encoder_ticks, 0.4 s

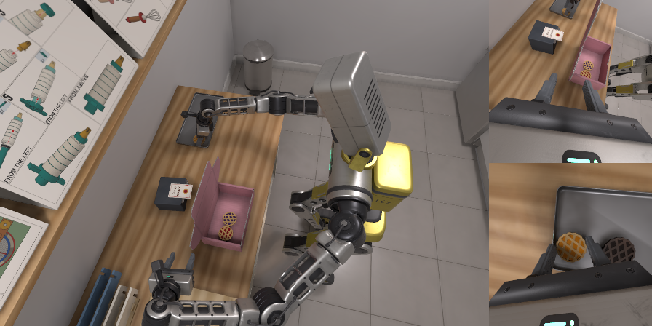R joints 66 16 -51 45 -129 74 1, 667 -180 828, 34 12 -93, 33 -94 0, 57. L joints 68 54 -31 56 -73 108 -74, 506 378 1033, 11 -76 -64, -99 -15 0, 50. Torso joints 364. Base. Camera 249 498 1917, 14 -47 -87, -97 -22 -4
2803,2227,1466,2563,583,2886,2056,57,2816,2666,1696,2680,1221,3282,1202,50,364,0,0,2048

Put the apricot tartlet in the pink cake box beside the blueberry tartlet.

2827,2245,1469,2613,596,2937,2067,56,2816,2666,1696,2681,1221,3282,1203,50,364,0,0,2048
